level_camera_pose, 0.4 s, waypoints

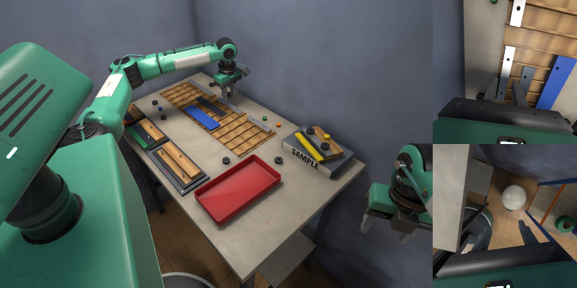R 311 531 261, 0 100 -1, 92 -1 -38, 61. L 2 595 920, 0 100 0, -79 0 -62, 31. Base. Camera 652, -6 68 73, 100 9 0
R578633315500600499592499462061 L501649480500600500421500438031 B500500500

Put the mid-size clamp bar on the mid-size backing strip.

L501657481
